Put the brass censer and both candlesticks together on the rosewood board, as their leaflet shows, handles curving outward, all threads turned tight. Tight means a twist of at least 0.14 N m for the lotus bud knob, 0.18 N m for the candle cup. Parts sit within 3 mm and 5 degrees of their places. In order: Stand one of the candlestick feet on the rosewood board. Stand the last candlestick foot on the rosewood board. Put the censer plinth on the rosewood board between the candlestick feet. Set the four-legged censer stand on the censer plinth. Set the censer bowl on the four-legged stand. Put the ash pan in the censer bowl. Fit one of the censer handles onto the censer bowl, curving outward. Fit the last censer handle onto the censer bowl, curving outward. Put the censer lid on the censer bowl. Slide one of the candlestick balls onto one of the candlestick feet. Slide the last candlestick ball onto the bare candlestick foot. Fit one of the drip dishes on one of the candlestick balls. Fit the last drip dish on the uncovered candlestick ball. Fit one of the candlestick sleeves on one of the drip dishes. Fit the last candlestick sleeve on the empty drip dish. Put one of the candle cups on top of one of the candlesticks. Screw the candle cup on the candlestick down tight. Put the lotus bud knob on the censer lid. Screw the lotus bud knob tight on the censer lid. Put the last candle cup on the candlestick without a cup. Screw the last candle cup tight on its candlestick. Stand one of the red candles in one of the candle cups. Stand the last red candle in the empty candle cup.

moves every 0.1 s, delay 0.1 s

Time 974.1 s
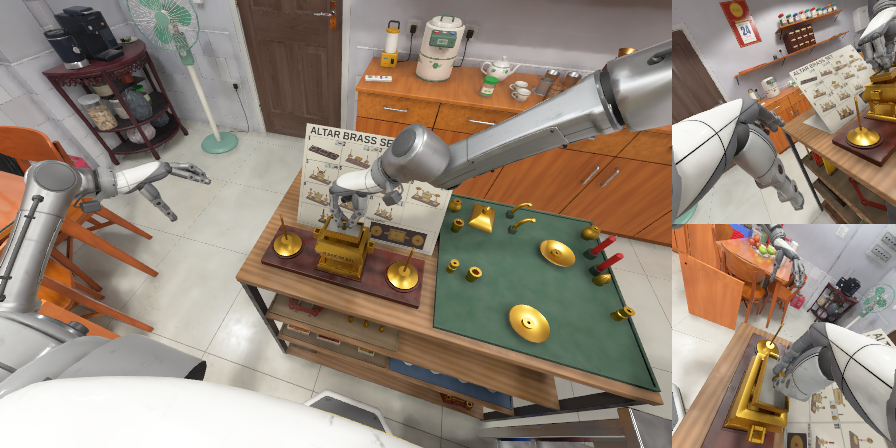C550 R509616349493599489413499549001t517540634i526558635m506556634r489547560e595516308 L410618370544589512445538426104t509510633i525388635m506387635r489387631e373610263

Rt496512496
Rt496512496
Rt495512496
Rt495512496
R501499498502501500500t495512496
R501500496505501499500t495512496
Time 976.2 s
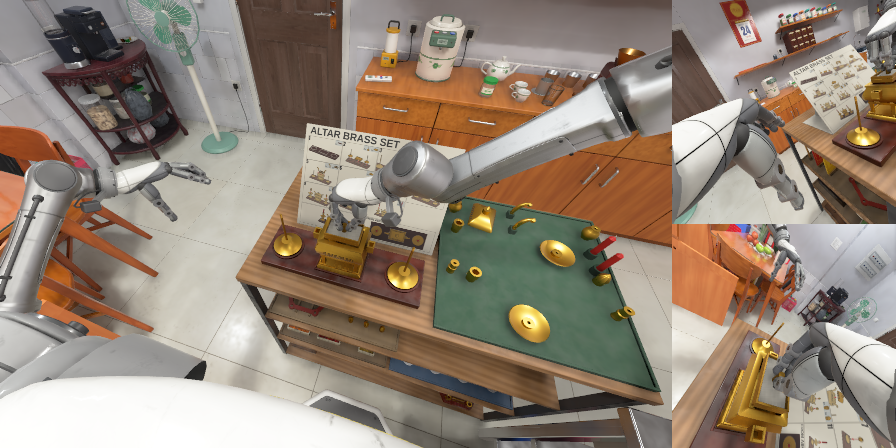C550 R508617347493600503413493549001t517540634i526558636m506556634r489547560e596515307 L410618370544589512445538426104t509510633i525388635m506387635r489387631e373610263

R501503499t495512496
R500503499t495512496
R500503498t495512496
R500502498t495512496
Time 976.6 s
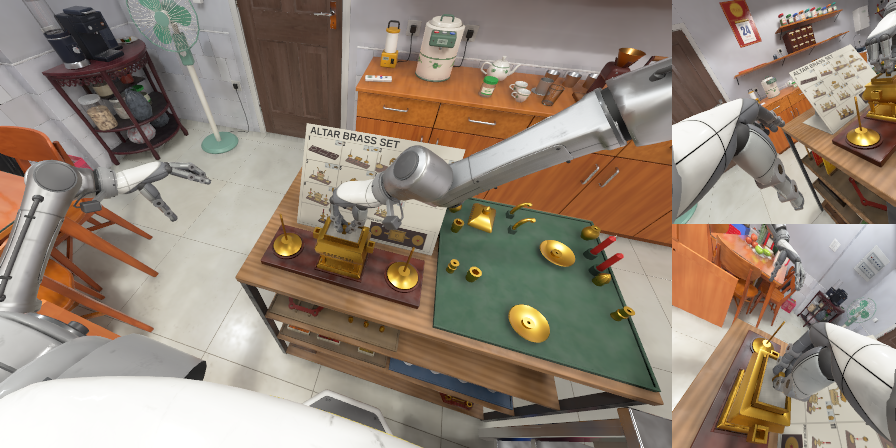C550 R508619347492600503413492549001t517540634i526558636m506556634r489547560e598518307 L410618370544589512445538426104t509510633i525388635m506387635r489387631e373610263

R501501498t495512496
R501500499t495512496
Rt495512496
Rt495512496
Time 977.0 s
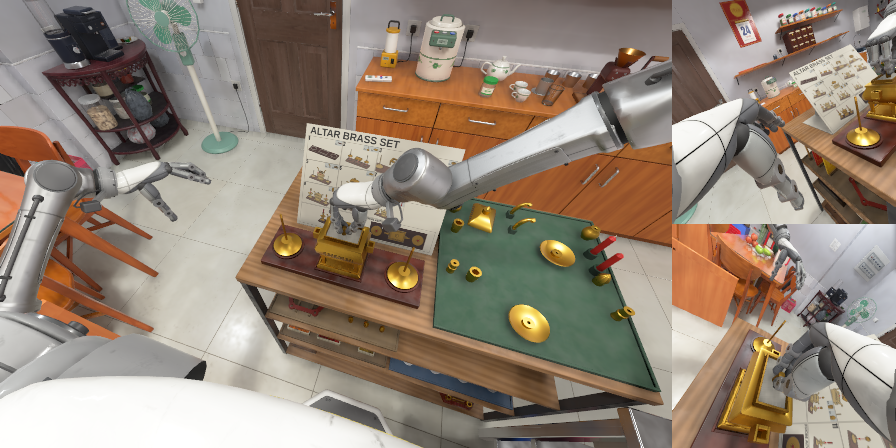C550 R508620347492600503413492549001t517540634i526558636m506556634r489547560e598519308 L410618370544589512445537426104t509510633i525388635m506387635r489387631e373610263

Rt495512496
Rt495512496
Rt495512496
R501502498t495512496
R501509498t495512496
R501514499t495512496m500496498
R501513499t495512496
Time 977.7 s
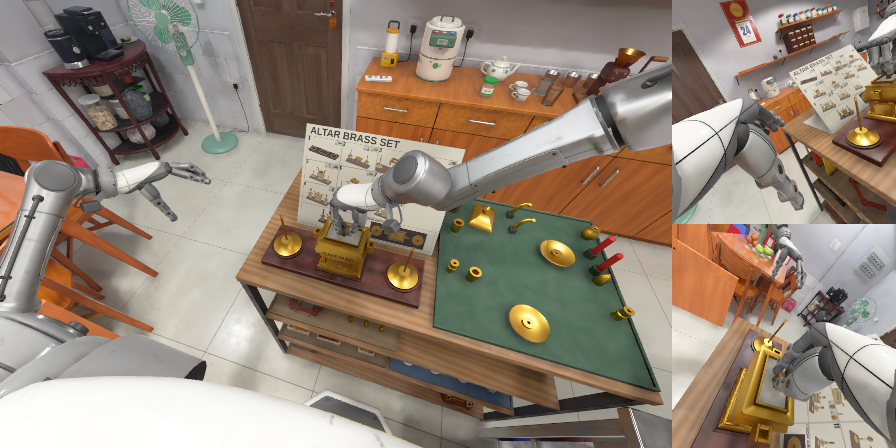C550 R508622347492600503413492549001t517540634i526558636m506556634r489547560e598521308 L410618370544589512445538426104t509510633i525388635m506387635r489387631e373610263

R500510499t495512496
R500507498t495512496
R501504498t495512496
R501503499t495512496
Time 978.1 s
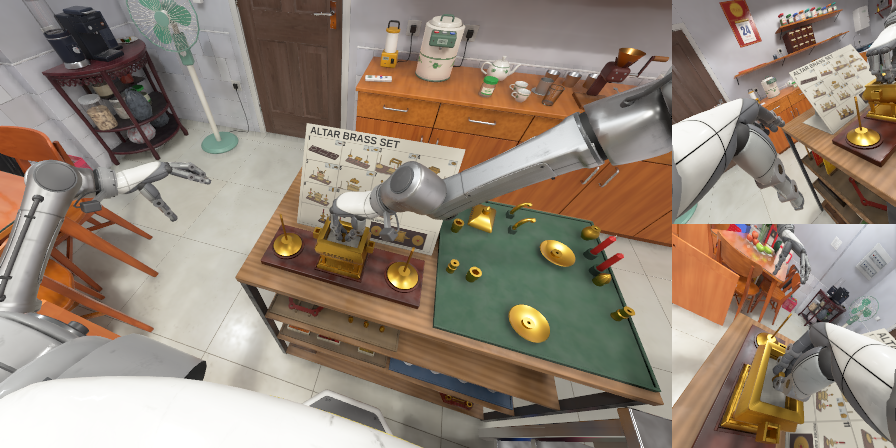C550 R508627347492600503413492549001t517540634i526558636m507556634r489547560e598525309 L410618370544589512445537426104t509510633i525388635m506387635r489387631e373610263

Rt495512496i499492497
Rt495512496
Rt495512496i498493497
Rt495512496
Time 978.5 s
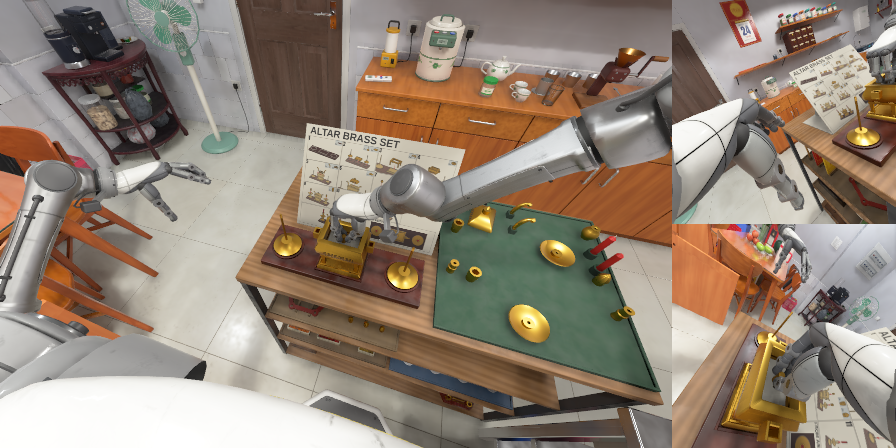C550 R508628347492600503413492549001t517540634i527557636m507556635r489547560e598526309 L410618370544589512445537426104t509510633i525388635m506387635r489387631e373610263

Rt495512496
Rt495512496
Rt495512496
R501499498t497506498i499497499m500498499
Rt500499500i500499500m500499500
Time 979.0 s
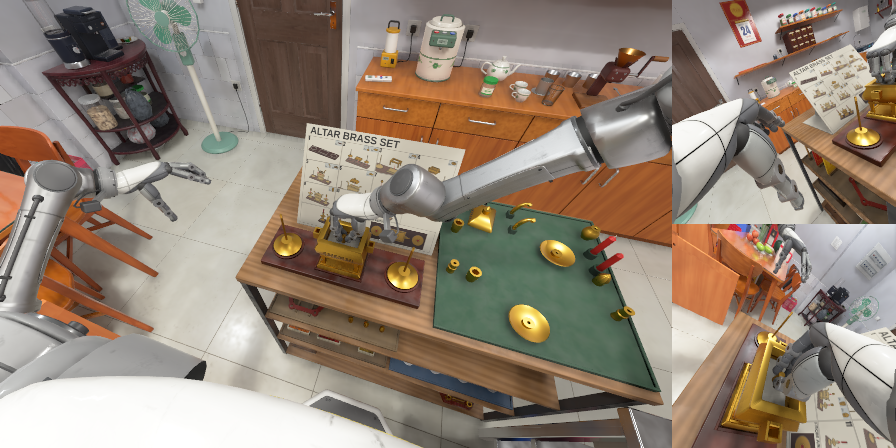C550 R508628347492600503413492549001t517540634i526558636m507556635r489547560e598526309 L410618370544589512445537426104t509510633i525388635m506387635r489387631e373610263

Ri500501500m500501500
hold
Rt500499500i500501500m500502500
Ri500501500
Rt499495500i500505500m500506500
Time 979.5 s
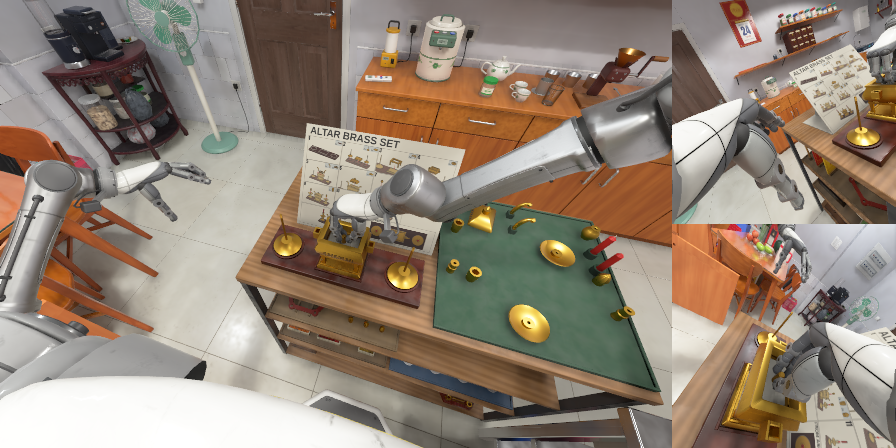C550 R508628347492600503413492549005t516538634i526560636m507558635r489547560e598526309 L410618370544589512445537426104t509510633i525388635m506387635r489387631e373610263

Ri500508499m500509500r500498505
Ri499506499m500509500
Rt500500501m500504500r500499506
R501496499t500502500i499500500r500499506
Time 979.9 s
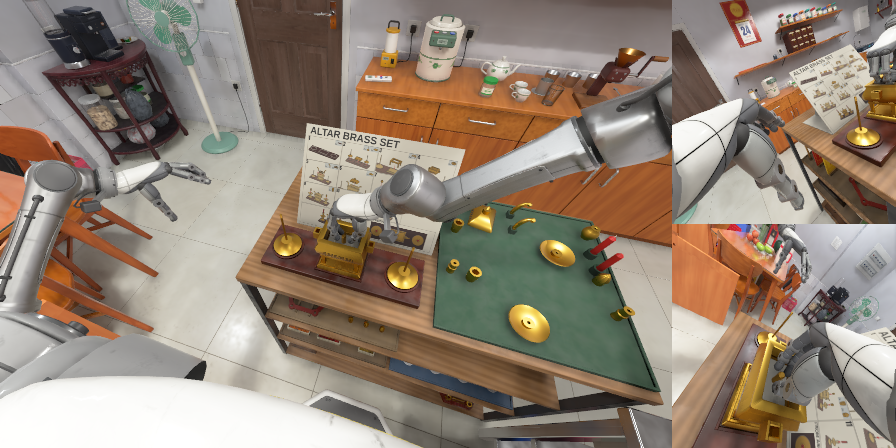C550 R508628347492600503413492549017t516533634i526567635m507566635r489545564e598526309 L410618370544589512445538426104t509510633i525388635m506387635r489387631e373610263

R501491499r500499505
R500485499m500499501r500499504
R500480498
R501479498
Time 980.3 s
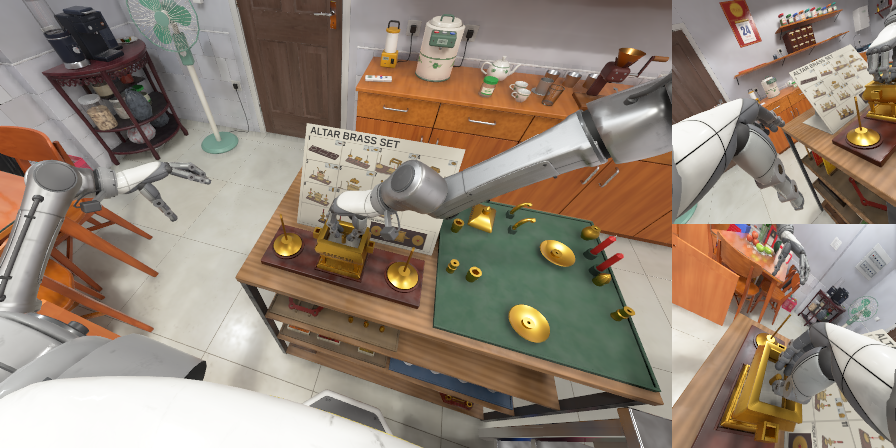C550 R508625347492600503413492549016t516535634i525567635m507567635r489544570e598523309 L410618370544589512445537426104t509510633i525388635m506387635r489387631e373610263

R501483499
R501490499
R501494499
hold
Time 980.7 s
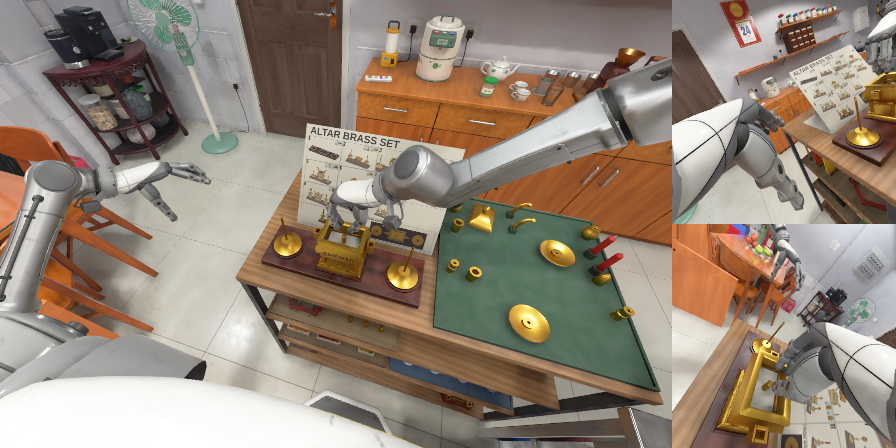C550 R508619347492600503413492549015t516535634i525567635m507566636r489544571e598517307 L410618370544589512445538426104t509510633i525388635m506387635r489387631e373610263

hold
R500499498
hold
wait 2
R505489498500502500500t499496500i500503500m500504499
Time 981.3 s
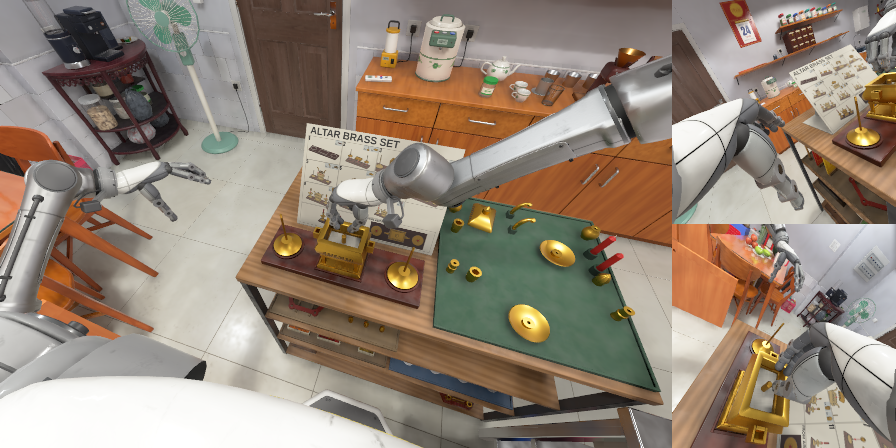C550 R508618347492600503413492549015t516535634i525567635m507566636r489544571e598517307 L410618370544589512445538426104t509510633i525388635m506387635r489387631e373610263

R512480496500504500500t499493500i500507500m500507499
R528483491500509499500t499493500m500507500
R544492486499515499500
R554496485499518499500e526480477
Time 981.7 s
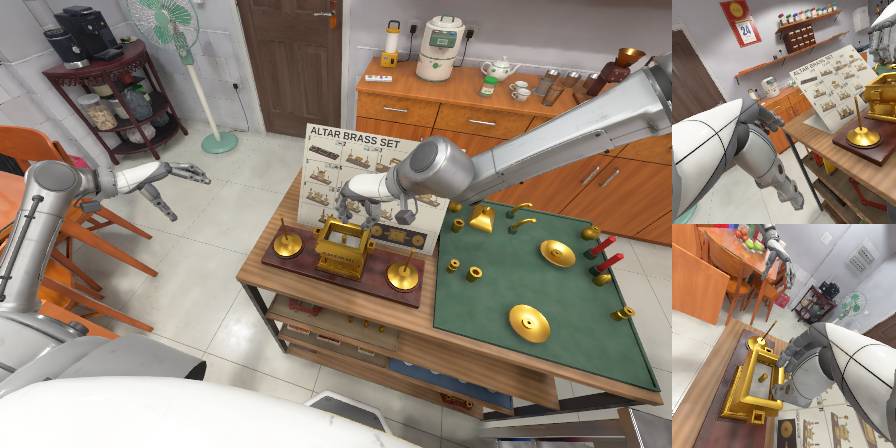C550 R517612345493600504418492557028t515529634i525573635m507573635r489544571e602510303 L410618370544589512445538426104t509510633i525388635m506387635r489387631e374610263

R556499485499519499500e525482476
R556500486499519499500e524484475
R556500487499519499500
R557499491499519498500
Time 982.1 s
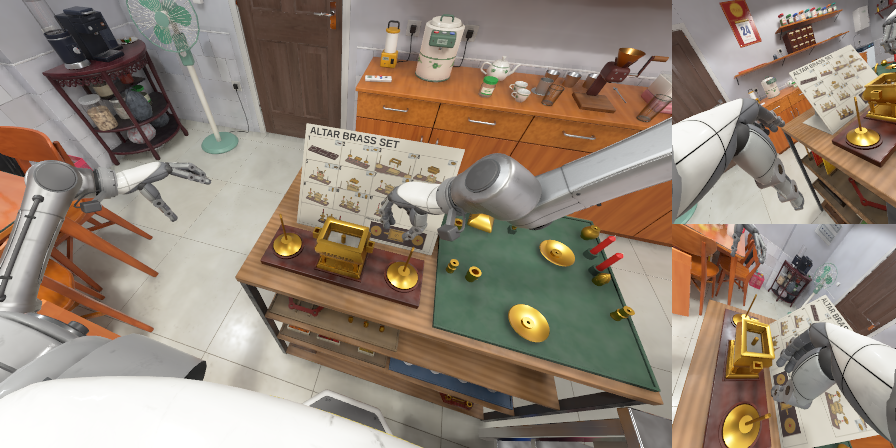C550 R540612339495600504437493578030t515528634i525574635m507574635r489544571e613503292 L410618370544589512445538426104t509510633i525388635m506387635r489387631e373610263

R557500496498518498500
R557500502499517498500
R557500508499517499500e524502475
R556500515499516499500e524508477
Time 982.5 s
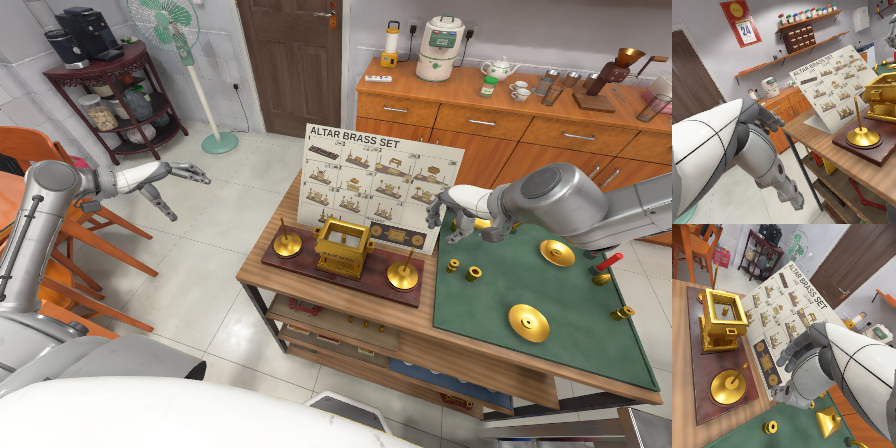C550 R564612339497600504460495591030t515528634i525574635m507574635r489544571e624500280 L410618370544589512445538426104t509510633i525388635m506387635r489387631e373610264

R554500520499515499500e521510481
R552499525499514499500e516511487
R550499529500513499500e512512492
R548500531500512499500e508513497
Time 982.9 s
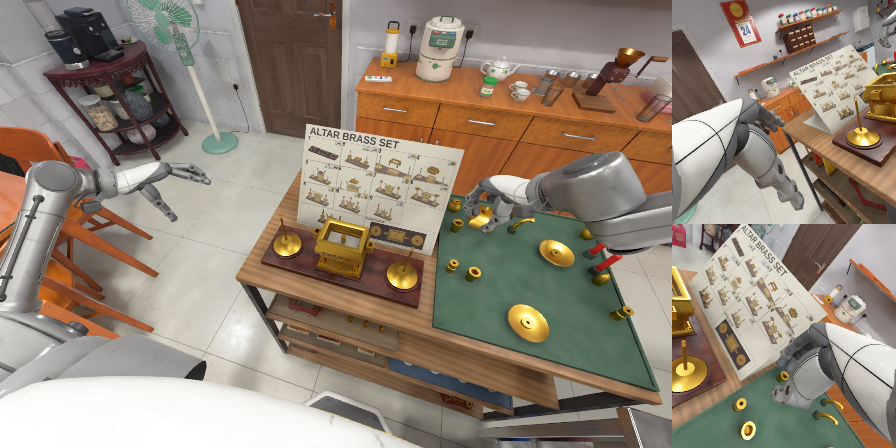C550 R586613348498600502480498598030t515528634i525574635m507574635r489544571e634504271 L409619370544589512445538426104t509510633i525388635m506387635r489387631e373610264

R547499533500512499500e505513501
R547499533500512499500e503513505
R547499533500511499500e501513508
R547499533500511498500e499514511
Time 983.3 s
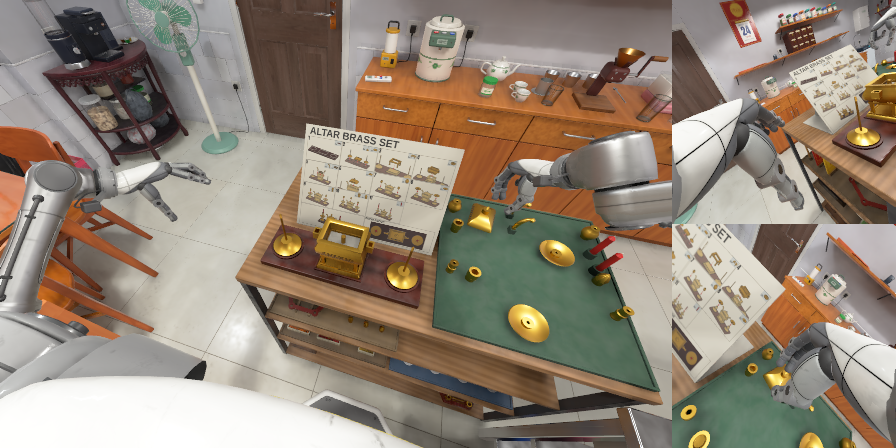C550 R606613362498600501498499600030t515528634i525574635m507574635r489544571e636509270 L410618370544589512445538426104t509510633i525388635m506387635r489387631e373610264

R547499533501512498500e498516513
R547499533501512499500e496517516
R546500533500511499500e495520518
R544505533500511499500e495528520
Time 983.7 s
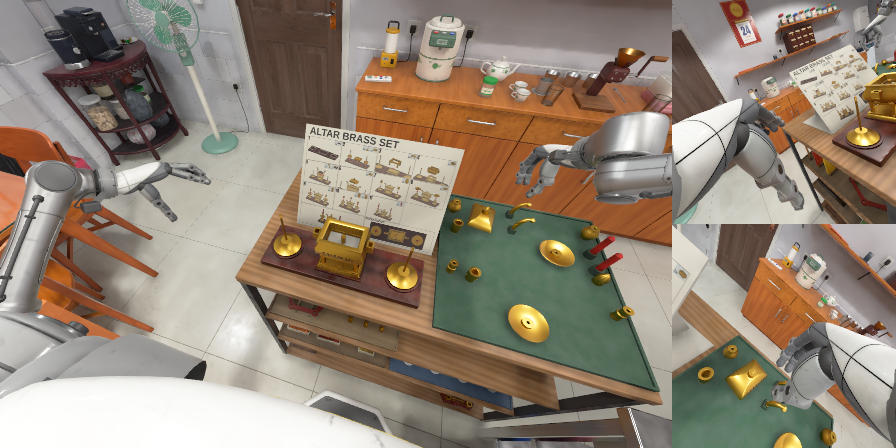C550 R626613376499600500514500599030t515528634i525574635m507574635r489544571e635514275 L409618370544589512445537426104t509510633i525388635m506387635r489387631e373610263

R541513530500510499500e497537518
R532523522501508499500e498541517
R522530515501506499500e496539516
R512535508e494534515
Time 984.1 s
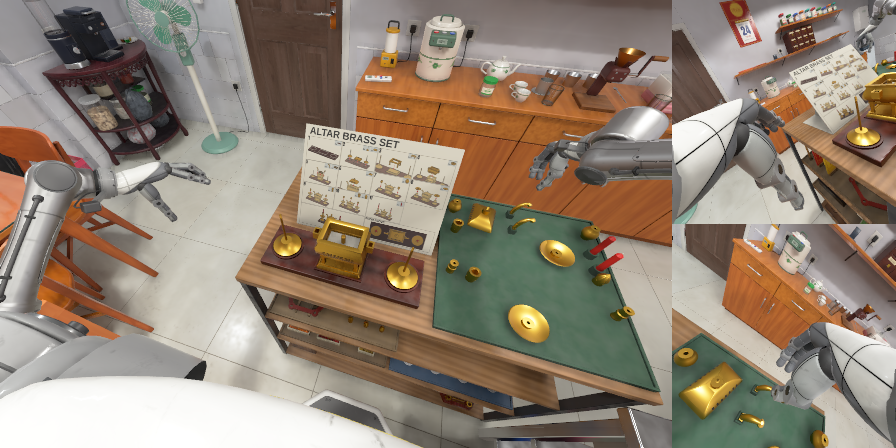C550 R641620387499600499527501596030t515528634i525574635m507574635r489544571e634526282 L409618370544589512445537426104t509510633i525388635m506387635r489387631e373610263

R505535504
R501530501501501499500
R500522500
R501512499
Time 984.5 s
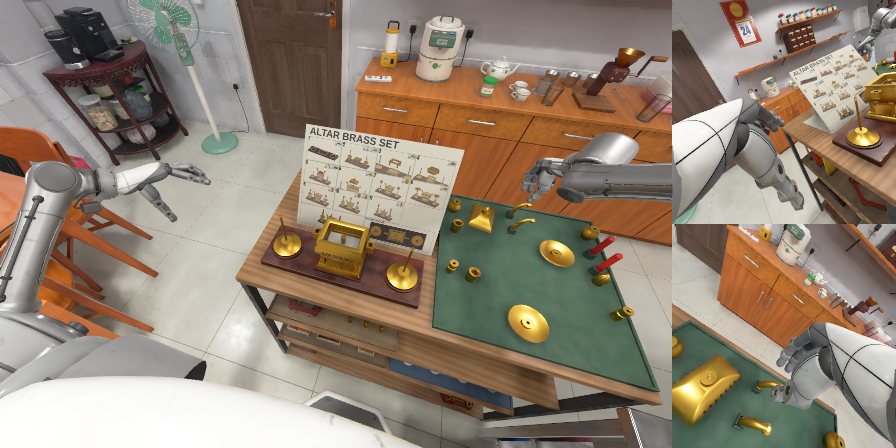C550 R644634389499600499529501596030t515528634i525574635m507574635r489544571e632538286 L409619370544589512445537426104t509510633i525388635m506387635r489387631e373610263

R500506499
hold
hold
hold
hold
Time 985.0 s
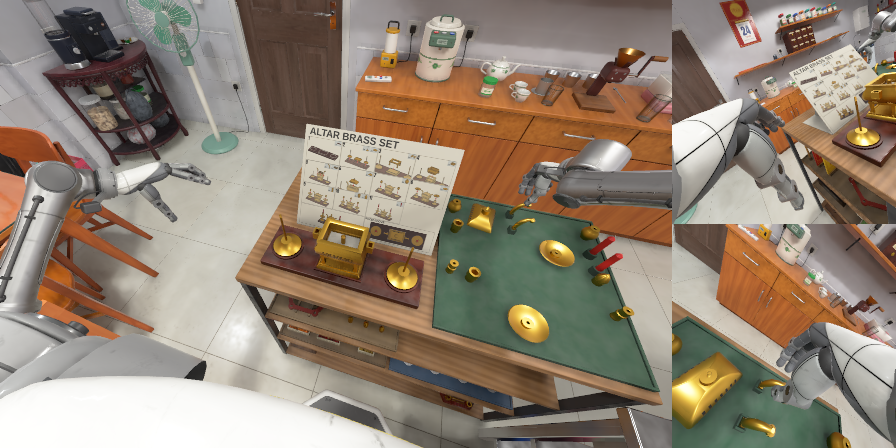C550 R644636389499600500529500596030t515528634i525574635m507574635r489544571e632542287 L409619370544589512445537426104t509510633i525388635m506387635r489387631e373610263

hold
R501509499500500499500
R502518501
R501523501
R501520500501500500500
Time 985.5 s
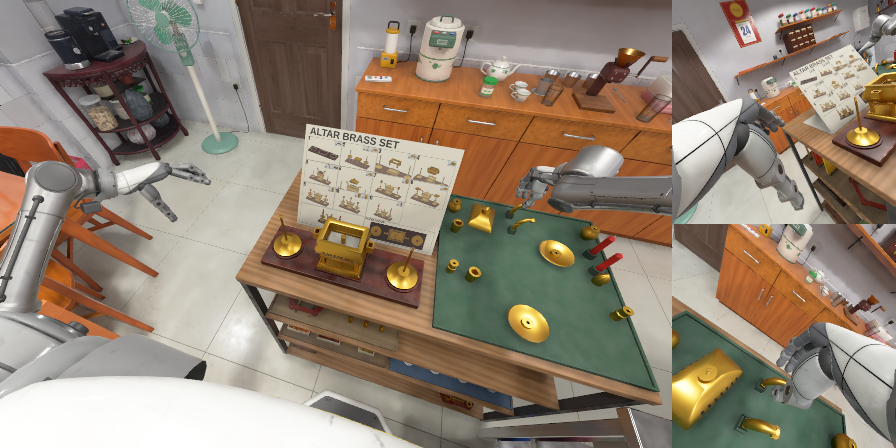C550 R644643390500600499529500596030t515528634i525574635m507574635r489544571e631547289 L409619370544589512445537426104t509510633i525388635m506387635r489387631e373610263

R500516498
R501512497
R500507498
R500504499
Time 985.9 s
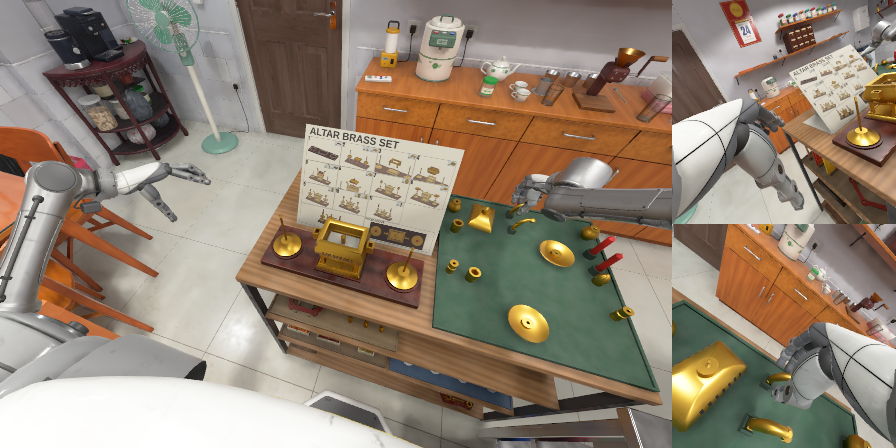C550 R644648390500600500529500596030t515528634i525574635m507574635r489544571e630552289 L409619370544589512445537426104t509510633i525388635m506387635r489387631e373610263

R500501499
hold
hold
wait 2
R499499498
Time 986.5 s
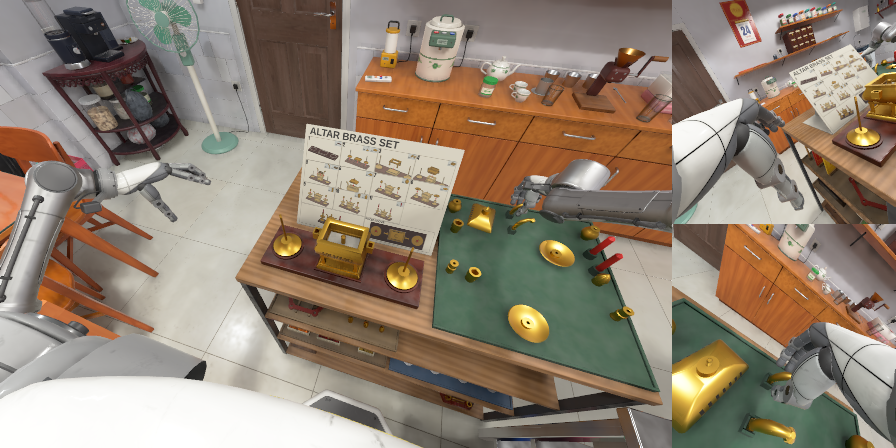C550 R644649390500600500529500596030t515528634i525574635m507574635r489544571e630553289 L409619370544589512445538426104t509510633i525388635m506387635r489387631e373610263

hold
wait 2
Rt501504500i500498500m500496500
Rt501505500i500496500m500495500
Rt501505500m500495500
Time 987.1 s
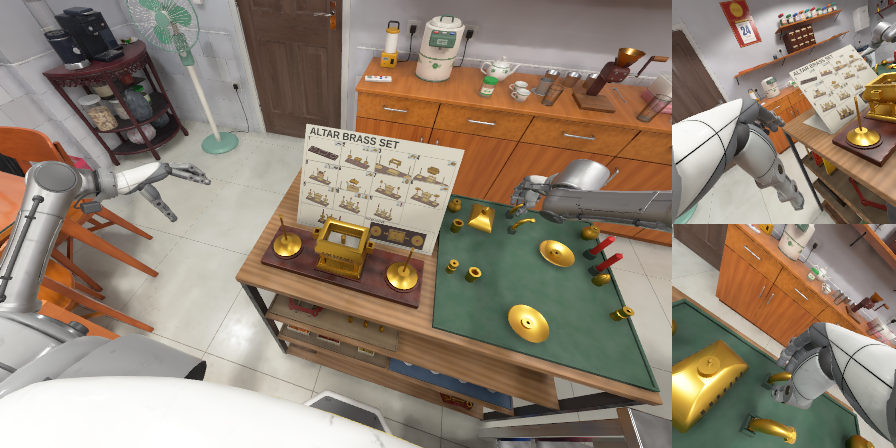C550 R644649390500600500529500596029t515528634i525573635m507573635r489544571e630553289 L409619370544589512445537426104t509510633i525388635m506387635r489387631e373610263

Rt501504500i500496500m500495500
Rt501504500i500496500m500495500
Ri500496500m500495500
Rt501504500i500496500m500495500
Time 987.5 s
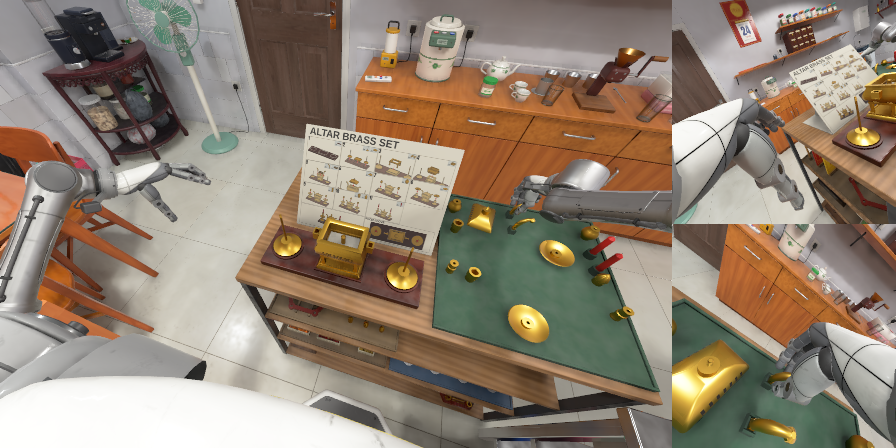C550 R644649390500600500529500596015t516535634i525567635m507565636r489544571e630553289 L409619370544589512445537426104t509510633i525388635m506387635r489387631e373610263

Rt501504500i500496500m500495500
Ri500496500m500495500
Rt500499500i500495500m500494500
Ri500495500m500500499
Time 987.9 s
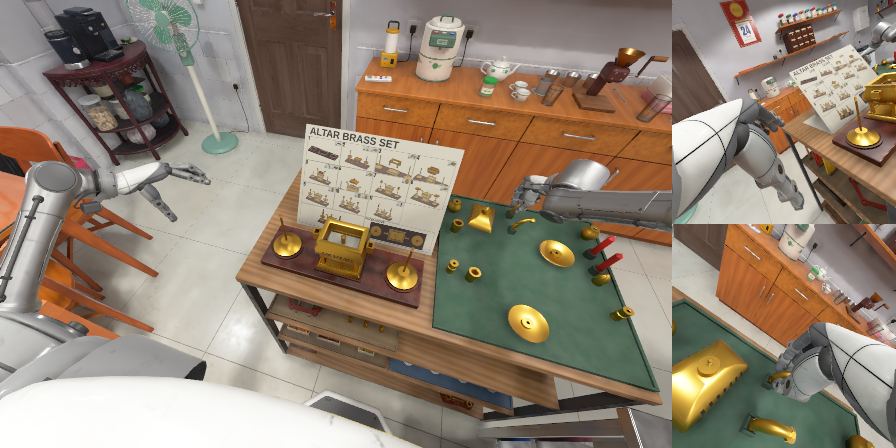C550 R644649390500600500529500596008t516538634i525563635m507561636r489544571e630553289 L409619370544589512445537426104t509510633i525388635m506387635r489387631e373610263

Rt500504499i500500499m500498499
Rt501510497i500500499m500498498r500500498
Rr500500497
Rt501507498i499498499r500500497
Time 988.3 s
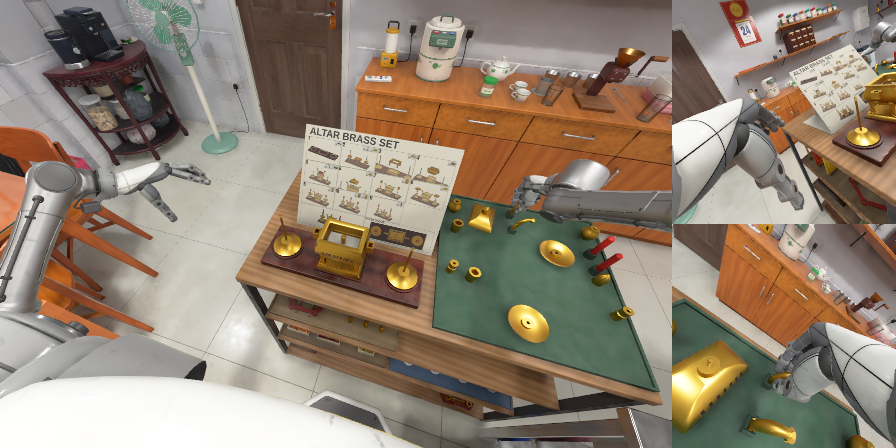C550 R644649390500600500529500596007t516538634i526562635m507559636r489544571e630553289 L409619370544589512445537426104t509510633i525388635m506387635r489387631e373610263

Rt500505499i499496499m500497499r500500497
R500498498t500505499r500500497
R500497498t500506499r500500497
R500494498t500507498r500500497e498496503
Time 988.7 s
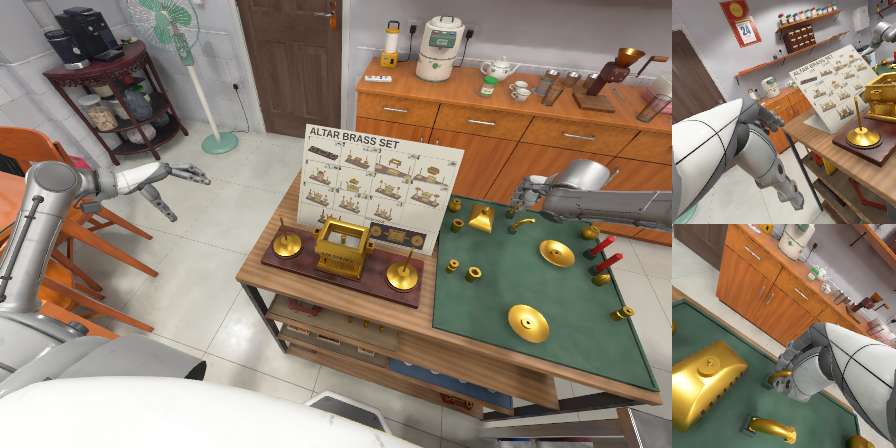C550 R644649390500600500529500596006t517539634i526562635m507559636r489544566e630553289 L409619370544589512445537426104t509510633i525388635m506387635r489387631e373610263

R500490498t500507498m500496498r500501497e498492504
R499486498t500507498r500501497e500490500
R500482498t500507498e500487501
R500482497t500507498i499496498r500501498
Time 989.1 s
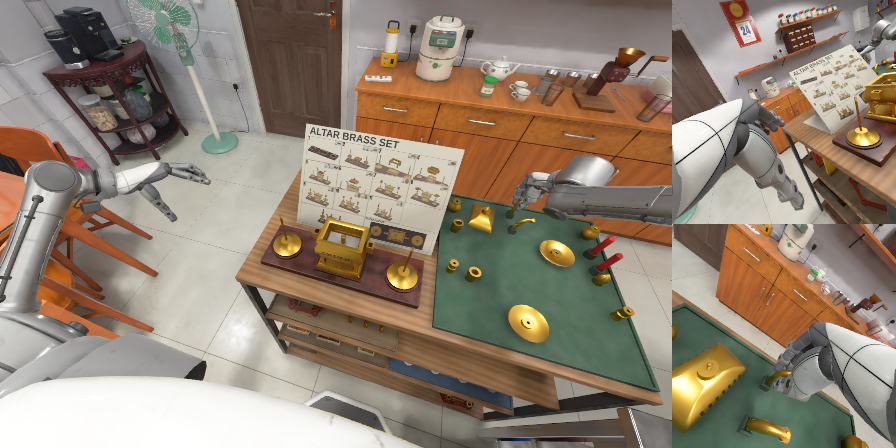C550 R644645390500600500529500596005t517539634i526563635m507559635r489545563e630549289 L409618370544589512445537426104t509510633i525388635m506387635r489387631e373610263

R500485497t501507498m499496498
R500490498t501508497i499495498r500501499
R500494498t501508497
Rt501509497m500496498
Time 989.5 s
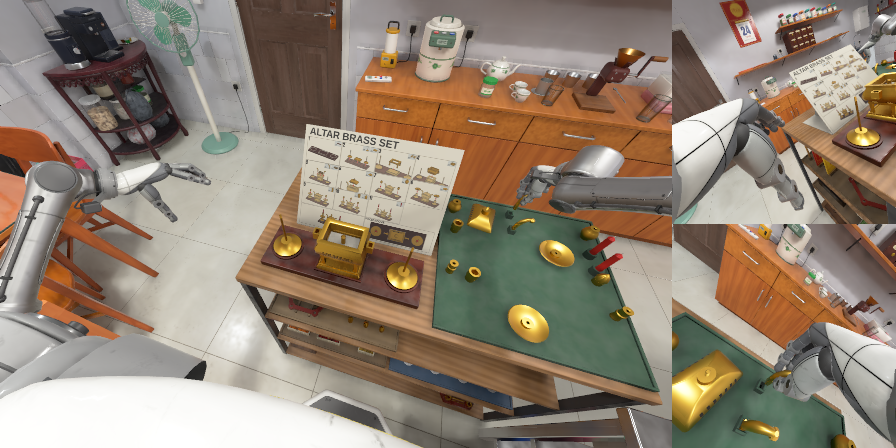C550 R644639390500600500529500596005t517540634i526563635m506559635r489546561e631544288 L409619370544589512445537426104t509510633i525388635m506387635r489387631e373610263

Rt500507499i499495499
Rt500505499i499496499m500498499
Rt500505499
Rt500506498r500500501
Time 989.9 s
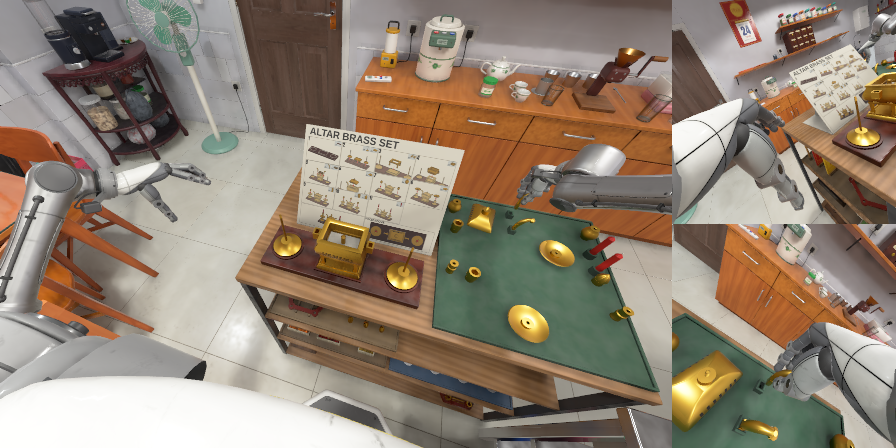C550 R644639390500600500529500596005t517539634i526563635m507558635r489546561e631544288 L409619370544589512445537426104t509510633i525388635m506387635r489387631e373610263

Rt500506498
hold
R495498495
R486496490
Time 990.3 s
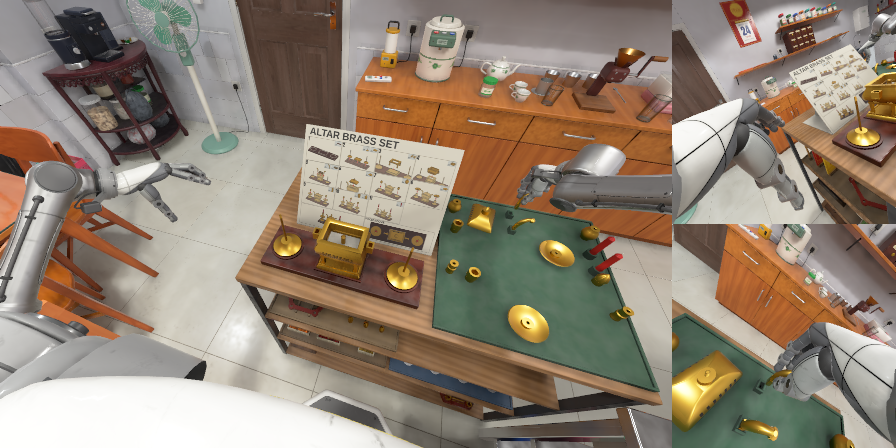C550 R644639390500600500529500596005t517540634i526563635m507558635r489546562e631544288 L409619370544589512445537426104t509510633i525388635m506387635r489387631e373610263

R476494482
R465493475t500507498i499495498
R458492471501500501500t500508498i499494498m500497499r500500499
R455491470t500509497e511495485
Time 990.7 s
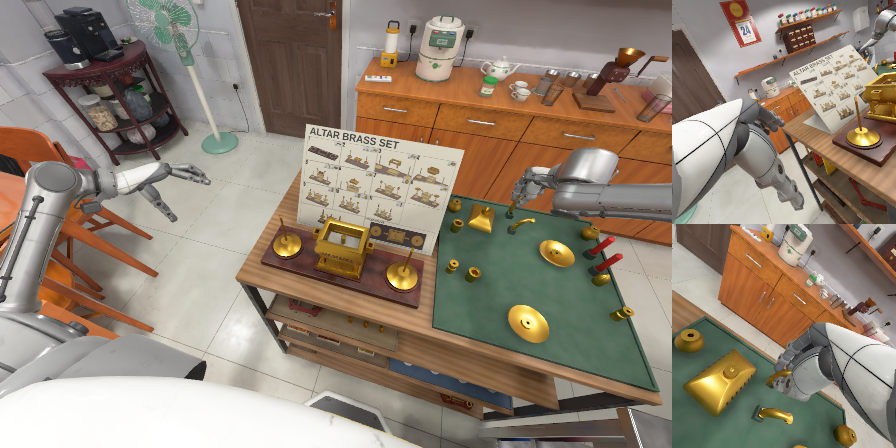C550 R632636382501600501529499596005t517540634i526563635m507558635r489546562e639542279 L409619370544589512445538426104t509510633i525388635m506387635r489387631e373610263

R454491470500501502500t500509497e508492488
R454491470t500509497m500496498e505493492
R454491469t500508497i498493498e503495495
R454491469500500501500t500508497e501495498
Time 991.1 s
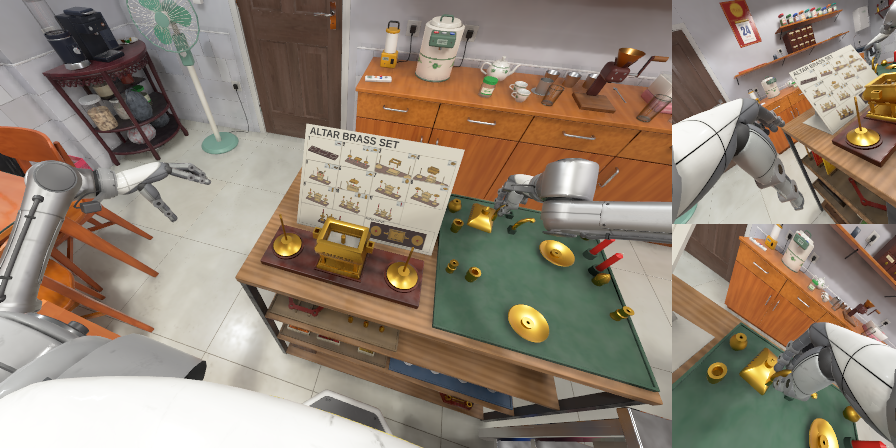C550 R613632370500600502531498595004t517540634i526563635m507558635r489546561e642539274 L409618370544589512445538426104t509510633i525388635m506387635r489387631e373610263

R454491470t500509498
R453491471t500509498i499494498m500497499
R452491473499500501500t500509497
R451490475500500501500t500509497
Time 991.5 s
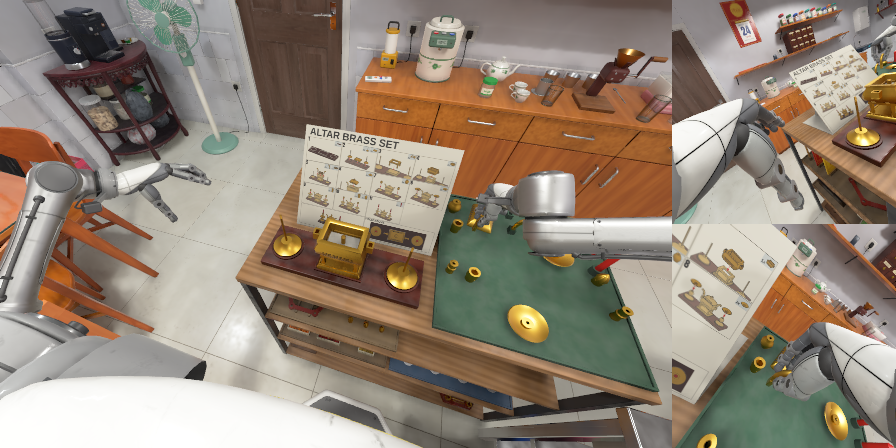C550 R595629360499600503531497595004t517540634i525562635m507558635r489546561e642539274 L409619370544589512445537426104t509510633i525388635m506387635r489387631e373610263

R450490477500501501500t500509497e487498519
R449489479t500509497e483496524
R449488482499500501500t500509497e479500526
R448488484500500501500t500509497e475499529
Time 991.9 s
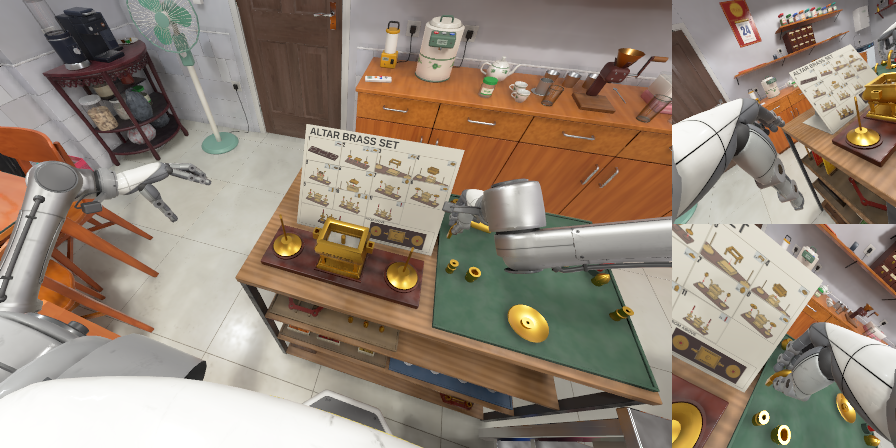C550 R574624351498600505532496595004t517540634i526562635m507558636r489546561e637539281 L410619370544589512445537426104t509510633i525388635m506387635r489387631e373610264

R448488487t500509497
R448488489500501501500t500509497
R448488490t500509498e464499532
R448487491t500509498e458496532
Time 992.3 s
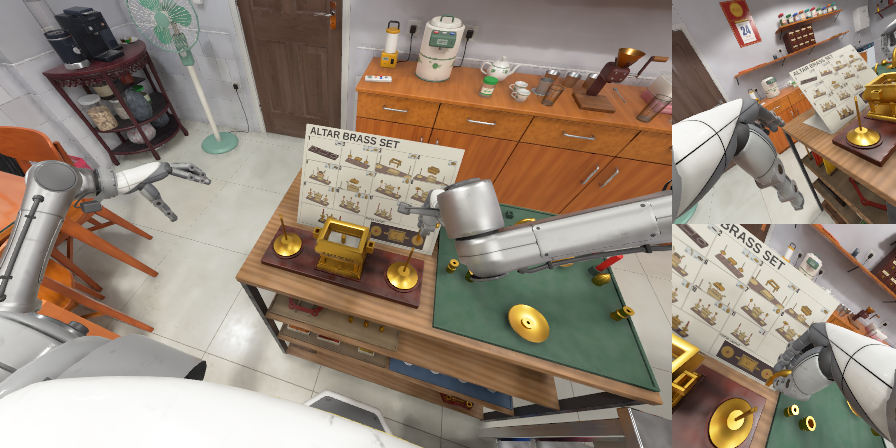C550 R552619345497600505533496594004t517540634i526562635m507558636r489546561e626539293 L410618370544589512445537426104t509510633i525388635m506387635r489387631e373610264

R450487491501500500500t500509497e459497529
R455488492t500509497e462500524
R466494493500500501500t500509497e471502517
R480503495t500509497e480503511
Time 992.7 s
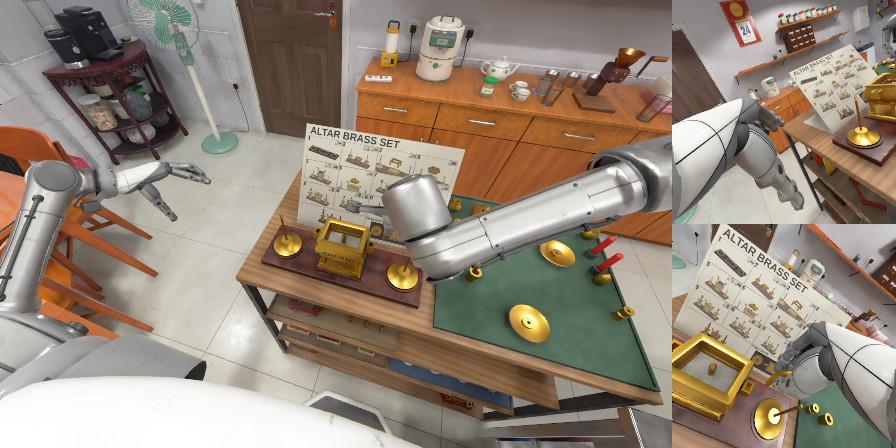C550 R529613342496600506533496594004t517540634i526562635m507558636r489546561e606538307 L410618370544589512445537426104t509510633i525388635m506387635r489387631e373610263

R492507497t500509497e489507505
R499506499t500507498m500497499e497506502
R500502499t500506498i499495498m500498499
Rt500506498
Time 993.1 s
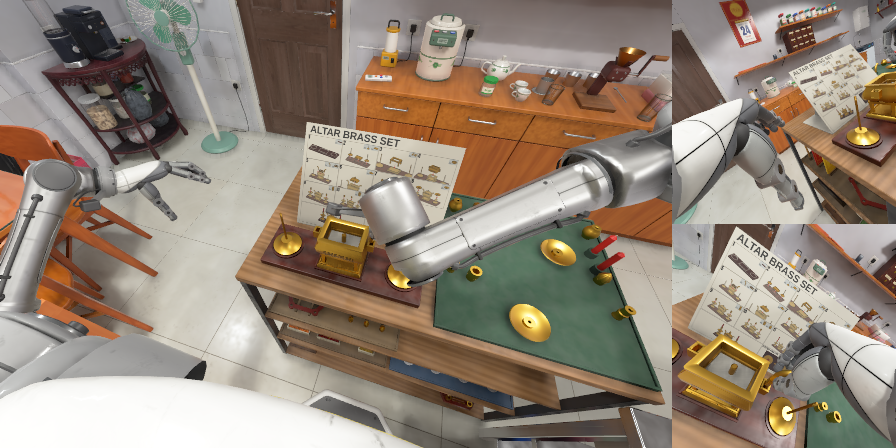C550 R525616342496600506534496594005t517540634i526562635m507558636r489546561e604540308 L410618370544589512445537426104t509510633i525388635m506387635r489387631e373610263

Rt500506498r500500501
R501499499501500500500t500507498
hold
hold
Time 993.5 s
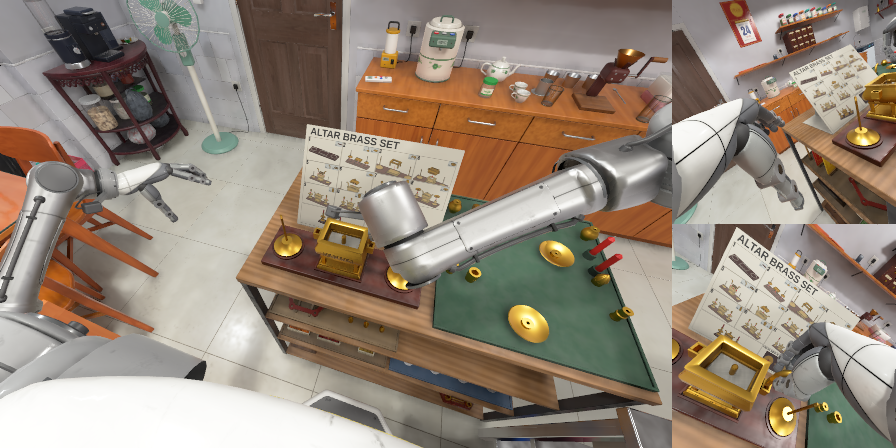C550 R525617342496600506534496594005t517539634i526562635m507558636r489546561e604541309 L410619370544589512445537426104t509510633i525388635m506387635r489387631e374610263

hold
hold
R501501497499501500500
R502503497499501501500
R502503497499500501500
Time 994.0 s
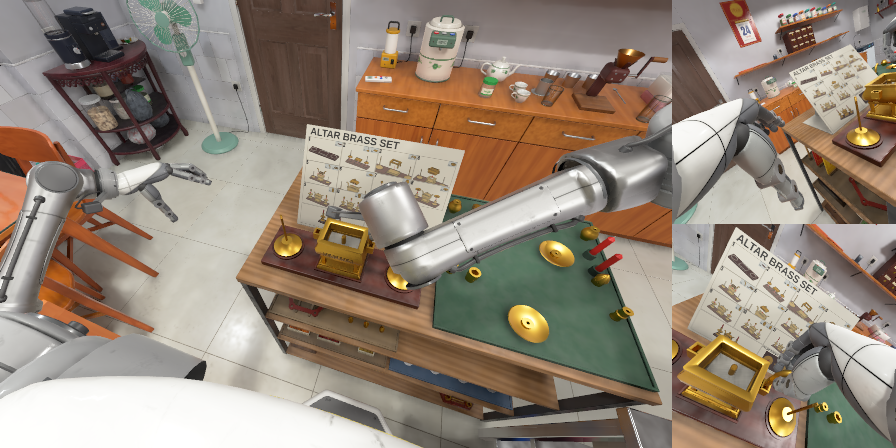C550 R525618341496600505534496594005t517539634i526562635m507558636r489546562e604541309 L410619370544589512445538426104t509510633i525388635m506387635r489387631e373610263

R502502498
R501502498
R500503499
R500503499
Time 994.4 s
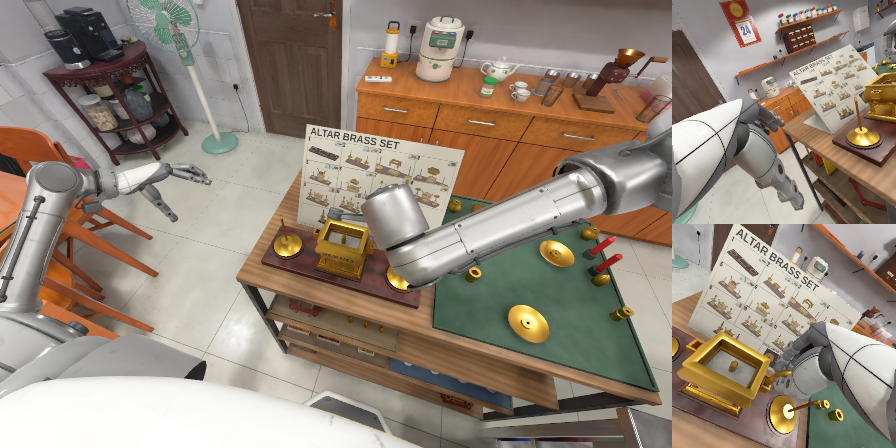C550 R526619341495600505534497594005t517539634i526562635m507558636r489546562e604542308 L410619370544589512445537426104t509510633i525388635m506387635r489387631e373610263

hold
R501500498
hold
hold
